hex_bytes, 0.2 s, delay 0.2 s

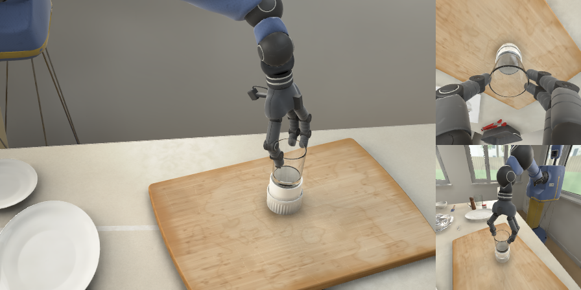R 189 1058 1318, 18 98 -12, 55 0 84, 70, tips 0 -47 176, 15 45 178, -15 46 178. Camera 1261, 1 62 78, 100 -2 0

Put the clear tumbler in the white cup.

80D7FF83F800800800A3A800800800800800800800800800
